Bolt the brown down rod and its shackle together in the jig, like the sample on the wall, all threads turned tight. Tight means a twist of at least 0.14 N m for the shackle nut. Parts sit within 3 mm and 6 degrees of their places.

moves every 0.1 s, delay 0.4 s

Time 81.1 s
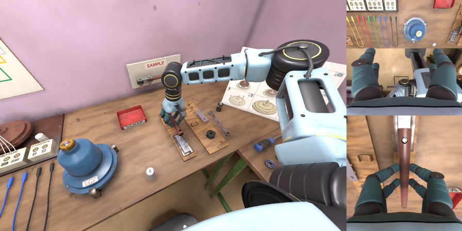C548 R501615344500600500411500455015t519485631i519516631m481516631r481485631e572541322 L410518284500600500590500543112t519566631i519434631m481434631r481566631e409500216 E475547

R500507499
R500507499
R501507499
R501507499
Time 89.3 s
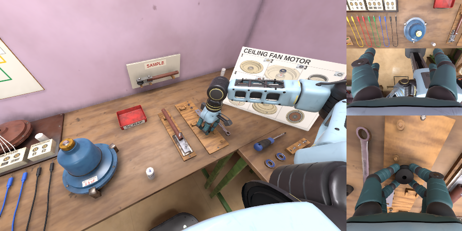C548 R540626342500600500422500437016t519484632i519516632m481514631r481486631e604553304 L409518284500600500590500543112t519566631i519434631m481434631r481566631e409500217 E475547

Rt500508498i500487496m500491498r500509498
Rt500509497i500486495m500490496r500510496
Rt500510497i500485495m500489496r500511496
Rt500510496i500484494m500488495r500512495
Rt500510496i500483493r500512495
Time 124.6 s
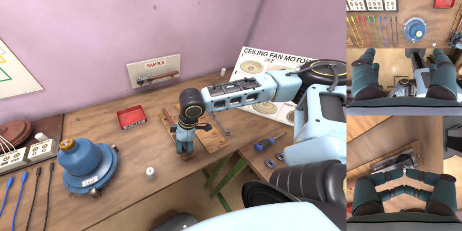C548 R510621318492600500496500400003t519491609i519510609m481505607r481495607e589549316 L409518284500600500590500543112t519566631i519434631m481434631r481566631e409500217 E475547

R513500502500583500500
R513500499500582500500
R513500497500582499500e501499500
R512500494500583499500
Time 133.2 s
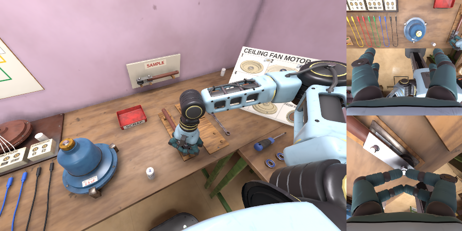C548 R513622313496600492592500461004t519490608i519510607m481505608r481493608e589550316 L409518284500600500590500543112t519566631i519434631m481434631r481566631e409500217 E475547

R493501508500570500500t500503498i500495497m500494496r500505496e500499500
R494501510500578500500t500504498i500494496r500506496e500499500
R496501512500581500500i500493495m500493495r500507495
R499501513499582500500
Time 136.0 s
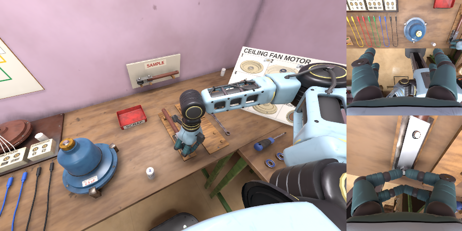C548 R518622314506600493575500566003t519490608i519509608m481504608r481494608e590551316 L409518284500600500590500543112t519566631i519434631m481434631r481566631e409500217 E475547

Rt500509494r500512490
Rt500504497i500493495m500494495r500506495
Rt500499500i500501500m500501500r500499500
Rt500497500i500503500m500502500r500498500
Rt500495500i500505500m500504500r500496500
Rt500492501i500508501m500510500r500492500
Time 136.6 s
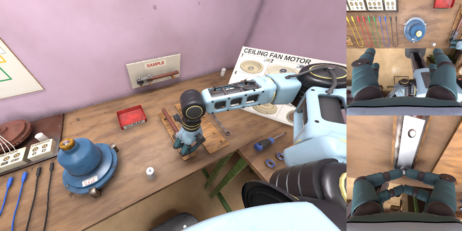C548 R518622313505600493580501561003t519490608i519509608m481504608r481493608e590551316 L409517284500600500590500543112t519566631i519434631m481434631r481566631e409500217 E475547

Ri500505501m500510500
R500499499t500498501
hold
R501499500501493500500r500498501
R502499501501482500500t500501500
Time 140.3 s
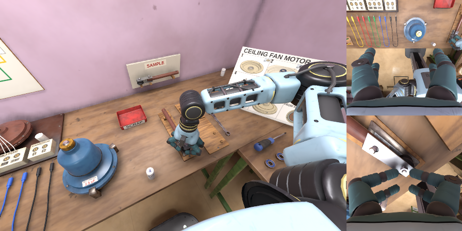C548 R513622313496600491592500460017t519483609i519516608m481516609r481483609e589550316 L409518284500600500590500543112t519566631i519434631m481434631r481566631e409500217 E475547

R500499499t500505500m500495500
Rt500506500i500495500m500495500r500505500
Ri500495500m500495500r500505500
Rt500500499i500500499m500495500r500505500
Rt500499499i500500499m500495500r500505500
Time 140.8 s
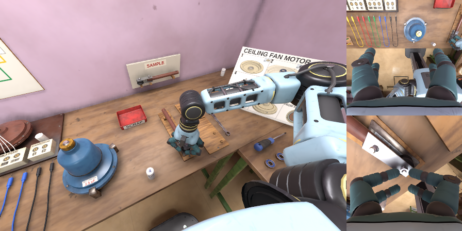C548 R513622313496600491592500461012t519486610i519514609m481514609r481485609e589550316 L409518284500600500590500543112t519566631i519434631m481434631r481566631e409500217 E475547

Rm500495500r500505500
Rt500504498i500495497m500497497r500503497
hold
Ri500495498m500498497r500502497
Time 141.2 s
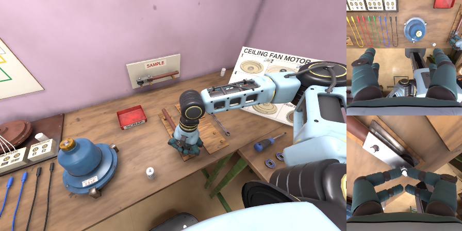C548 R513622313496600491592500461008t519488610i519512610m481508609r481491609e589550316 L410518284500600500590500543112t519566631i519434631m481434631r481566631e409500217 E475547

R500500500500506500500
R498500501500517500500t500502499i500496498m500497498r500503498
R496501503500536500500t500503499i500495498
R494501505500555500500t500504498i500495497m500496497r500504497e498499500
R493501508500570500500e499498500
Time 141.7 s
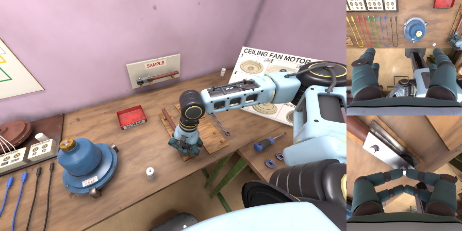C548 R513622313496600491592500461003t519490608i519510608m481506608r481493608e589550316 L409518284500600500590500543112t519566631i519434631m481434631r481566631e409500217 E475547

R494501510500578500500i500493496m500495496r500505496e500498500
R496501512500581500500e500499500
R499501512500583500500t500505497i500492495m500494496r500506496e500500500
R502501512500583500500
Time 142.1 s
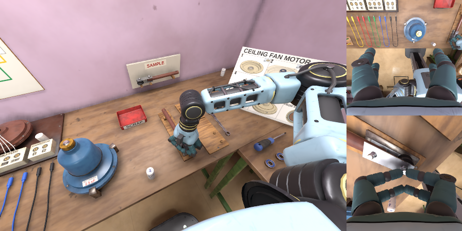C548 R512622314494600493577500436003t519490608i519510608m481506608r481493608e589550316 L409518284500600500590500543112t519566631i519434631m481434631r481566631e409500217 E475547

R504501512500583500500t500506496i500491494m500493495r500507495
R507501511500583500500
R509501509500583500500t500507495i500490493m500492494r500508494e498500501
R511501507500584500500e500499500
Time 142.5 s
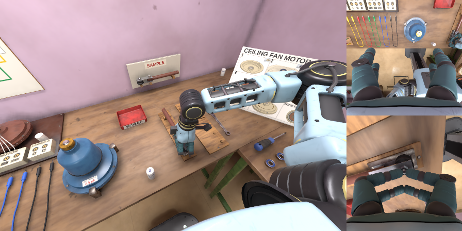C548 R510622318491600500493500400003t519490608i519510608m481505607r481494607e589549316 L409517284500600500590500543112t519566631i519434631m481434631r481566631e409500217 E475547

R512501504501583500500i500489492m500491493r500509493e498499501
R513501501501583499500t500508494i500488491r500510492e499500501
R513501498500583499500e500501501
R513501496500583499500t500509494i500487490m500490492r500511492e499501501
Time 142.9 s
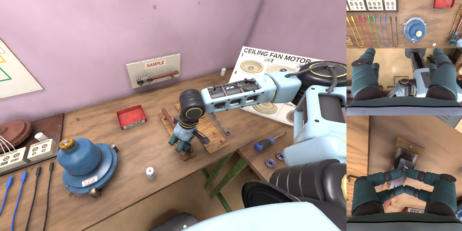C548 R512622321495600507419500441003t519491608i519510608m481505607r481494607e589550316 L410518284500600500590500543112t519566631i519434631m481434631r481566631e409500217 E475547

R512501493500583500500e499502500
R510501491500583499500t500509493i500486489m500489491r500511491e499502501
R508501489500583499500e501502500
R505501487500584499500e499502501 Le502499501
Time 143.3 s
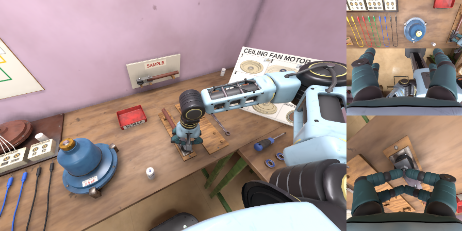C548 R515622322501600509401500514003t519491608i519510608m481505607r481494607e589550316 L409518284500600500590500543112t519566631i519434631m481434631r481566631e409500217 E475547

R503501487500583499500e501502500
R500500486500583499500e498502501
R497500487500583499500e498502501
R495501489500575499500e499502501
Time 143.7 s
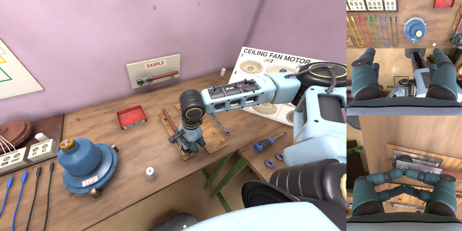C548 R519622319508600503458500591003t519490608i519510608m481505607r481495607e589550316 L409517284500600500590500543112t519566631i519434631m481434631r481566631e409500217 E475547

R495501491500562499500
R496501494500543500500
hold
hold
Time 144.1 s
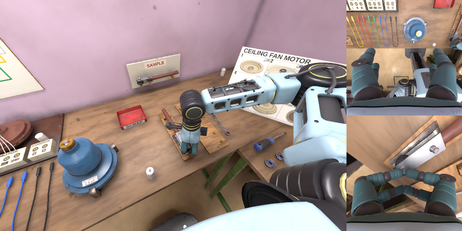C548 R519622315508600496543500590003t519490608i519510608m481505607r481495607e589551316 L409518284500600500590500543112t519566631i519434631m481434631r481566631e409500217 E475547

hold
hold
hold
R500500499500500500500
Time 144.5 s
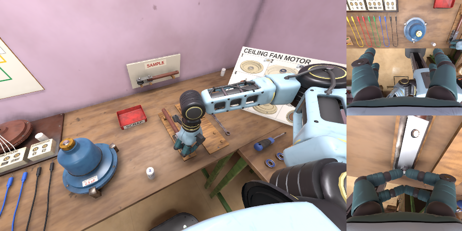C548 R518622313505600493578500563003t519490608i519510608m481505607r481495607e590551316 L409518284500600500590500543112t519566631i519434631m481434631r481566631e410500217 E475547

hold
hold
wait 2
R500500499500500500500
Rm500490491r500510491
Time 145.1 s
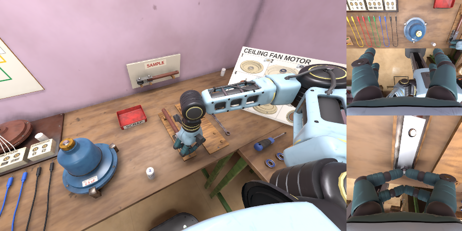C548 R518622313505600493580500560003t519491608i519510608m481505606r481495607e590551316 L409518284500600500590500543112t519566631i519434631m481434631r481566631e410500217 E475547

Rt500510493m500490490r500511490
Rr500510490
Rt500507495i500490493m500494494r500506494
Rt500501499i500497498m500501499r500499499
Rt500498500i500502500m500505501r500495501
Rt500496500i500504500m500507501r500493501
Rt500493500i500508500m500511500r500489500
Ri500507501m500510501r500491501
Ri500503500
Rt500499501i500501501
R501499500500497500500m500501501r500499501
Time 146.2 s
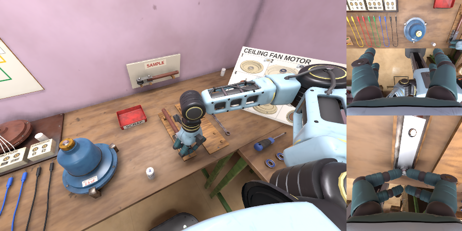C548 R518622313505600493580500560011t519487608i519513608m481512607r481488608e590551316 L409518284500600500590500543112t519566631i519434631m481434631r481566631e410500217 E475547

R502499501500487500500m500500501r500500501
R504500503500472500500m500499501
R505500506500452500500
R506500509500436500500r500501500e497498501
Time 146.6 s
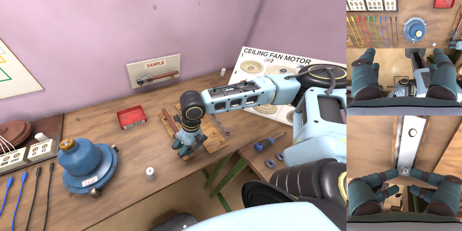C548 R518622313505600493580500560017t519483609i519517609m481518608r481482608e590551316 L410517284500600500590500543112t519566631i519434631m481434631r481566631e410500217 E475547

R505499511500425500500m500499500e497497501
R503499512500420500500e497496501
R500499512500418500500
R497499511500418500500
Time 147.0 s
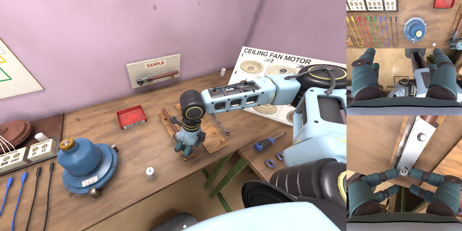C548 R519622315507600495557500582018t519483609i519517609m481518609r481482609e590552316 L409518284500600500590500543112t519566631i519434631m481434631r481566631e410500217 E475547

R494499511500417500500
R492499509500417501500e498498500
R490500507500417501500e499497500
R489500505501418501500e498497500
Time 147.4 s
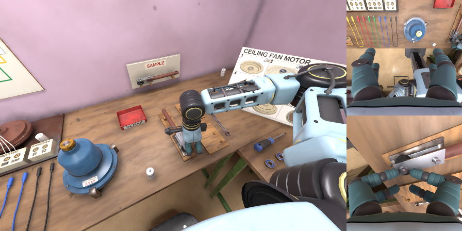C548 R519622319508600503466500594018t519483609i519517609m481517609r481483609e589551316 L409518284500600500590500543112t519566631i519434631m481434631r481566631e409500216 E475547

R488499502501418501500e498498500
R487499499501418501500
R487499496500417500500
R488499494500417500500
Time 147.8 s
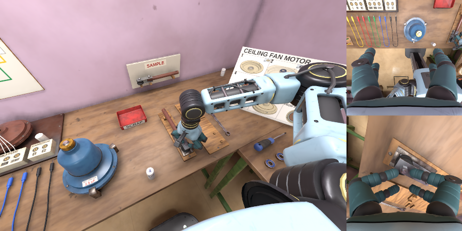C548 R517622322504600507410500544018t519483609i519517609m481517609r481483609e589551316 L409518284500600500590500543112t519566631i519434631m481434631r481566631e409500217 E475547

R490499492500417500500e498499501
R492500489500418501500e499498500
R494500487500418501500e501498500
R497499486500418501500
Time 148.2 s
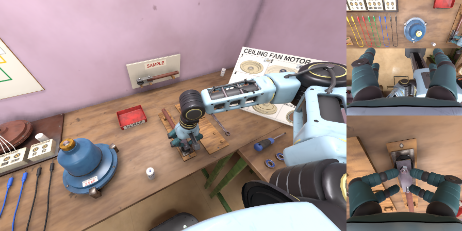C548 R512622321496600507414500449018t519483609i519517609m481517609r481483609e589551316 L409518284500600500590500543112t519566631i519434631m481434631r481566631e409500217 E475547

R500499486500417501500
R503500486500417501500e499500500
R505500488500417501500e501499500
R507500489500421501500e500499500
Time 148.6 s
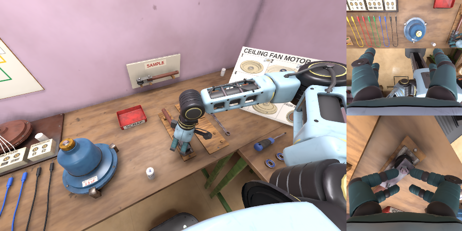C548 R510622319492600502473500404018t519483609i519517609m481517609r481483609e589550316 L409518284500600500590500543112t519566631i519434631m481434631r481566631e409500217 E475547

R507500491500434501500e500500500
R506501494500450500500e500500501
R504500496500469500500
hold
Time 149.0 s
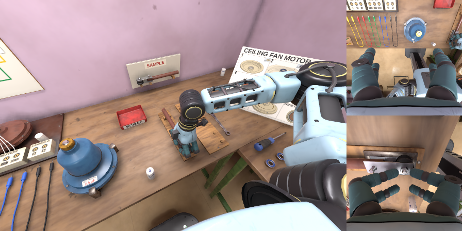C548 R511622315493600495558500418018t519483609i519517609m481517609r481483609e589550316 L409517284500600500590500543112t519566631i519434631m481434631r481566631e410500217 E475547

hold
R501500499
hold
hold
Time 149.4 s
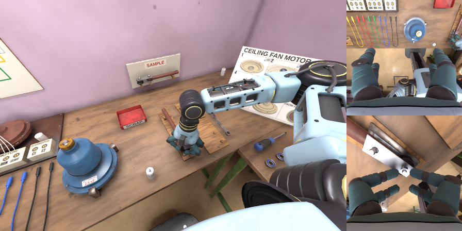C548 R512622313496600492591500458018t519483609i519517609m481517609r481483609e589550316 L410517284500600500590500543112t519566631i519434631m481434631r481566631e410500217 E475547

Rt500505500i500495500m500495500r500505500
hold
Rt500505500i500495500m500495500r500505500
Rt500505500i500495500m500495500r500505500
Rt500500499i500495500m500495500r500505500
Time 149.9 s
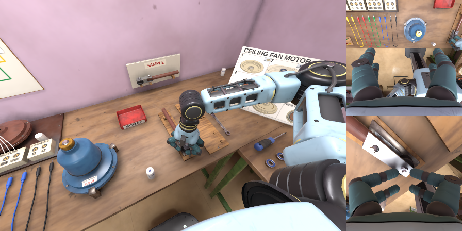C548 R513622313497600492592500461017t519483609i519517609m481517609r481483609e589550316 L409517284500600500590500543112t519566631i519434631m481434631r481566631e410500217 E475547

Rt500499499i500500499m500495500r500505500
Ri500501499m500495500r500505500
Rt500501500i500498499m500499500r500501500
Rt500503498i500494497m500497497r500503497
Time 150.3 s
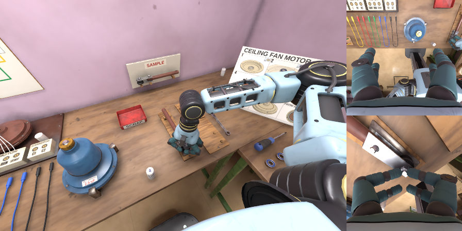C548 R513622313497600492592500461006t519489610i519512610m481511609r481489609e589550316 L409517284500600500590500543112t519566631i519434631m481434631r481566631e410500217 E475547

hold
R500500499500503500500t500503499
R498500500500513500500i500496498
R496500502500528500500t500502499i500495498m500497498r500503498
R494500504500548500500t500503499i500494497r500504498
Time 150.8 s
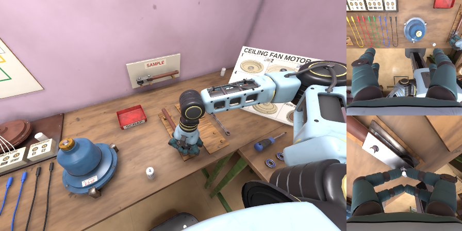C548 R513622313497600492592500461004t519490608i519509608m481506608r481493608e589550316 L409517284500600500590500543112t519566631i519434631m481434631r481566631e410500217 E475547

R493501507500564500500t500503498i500493496m500496497r500504497e501499500
R493501510500575500500e498498501
R495501512500580500500t500504497i500492495m500494496r500505496e500498500
R497501513500582500500
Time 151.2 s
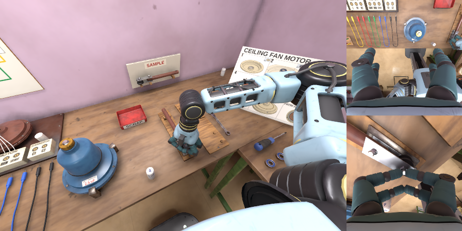C548 R512622313495600493581500441003t519490608i519509609m481506608r481494608e589550316 L409517284500600500590500543112t519566631i519434631m481434631r481566631e410500217 E475547

R500501513500583500500t500505497i500491494m500494496r500506496
R503501513500583500500
R506501512500583500500t500506496i500490493m500493495r500507495e501500500
R508501510501583500500e499499501
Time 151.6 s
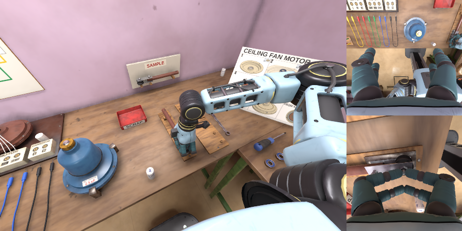C547 R510622317492600499513500401003t519490608i519509609m481506607r481494607e589550316 L409517284500600500590500543112t519566631i519434631m481434631r481566631e410500217 E475547

R510501508501583500500t500507496i500489492m500492494r500508494e501498500
R512501506501583500500
R513501503500583500500t500507495i500488491m500491493r500509493
R514501500500583500500
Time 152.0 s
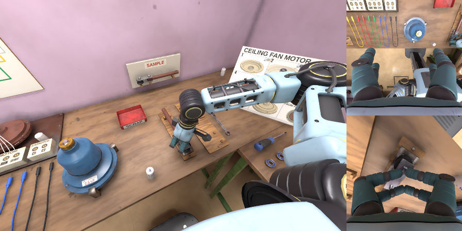C548 R511622321494600506432500427003t519490608i519509609m481505607r481494607e589550316 L409517284500600500590500543112t519566631i519434631m481434631r481566631e410500217 E475547

R514501497500583500500t500508494i500487490m500490492r500510492e500501500
R513501494500583499500i500486489r500511491e498500501
R511501491500583499500t500509494m500489491e499499501
R509501489500583499500t500509493i500485488r500512490e499501501
